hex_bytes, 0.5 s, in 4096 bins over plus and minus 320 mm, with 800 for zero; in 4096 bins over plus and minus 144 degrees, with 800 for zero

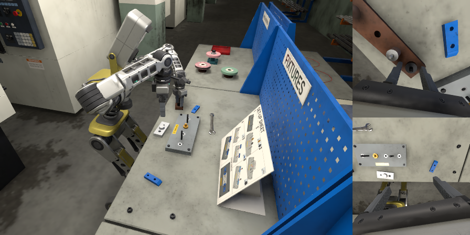R -47 487 759, 0 100 0, -1 0 -100, 110. L 33 757 1222, 0 100 0, 52 0 -86, 47. Base. Camera 797, 1 59 81, 100 -2 0

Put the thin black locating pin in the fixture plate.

80080080080080080000080080181C800800800F0D800800800
